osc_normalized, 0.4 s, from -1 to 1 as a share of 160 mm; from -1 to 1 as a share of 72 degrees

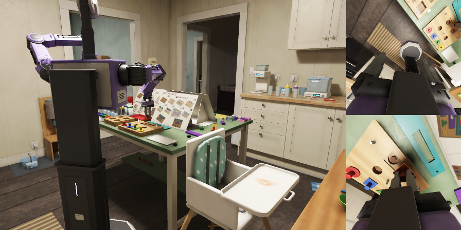R 623 -126 103, -1 0 -100, 44 -90 0, 19. L 474 252 461, 0 0 -100, 0 -100 0, 94. Base. Camera -1031 -642 504, 96 18 -22, 18 -98 0

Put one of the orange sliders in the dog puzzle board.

[0.025, 0.111, -0.147, -0.002, 0.000, -0.013, 1.00, 0.000, 0.000, 0.000, 0.000, 0.000, 0.000, -1.00, 0.000, 0.000, 0.000]
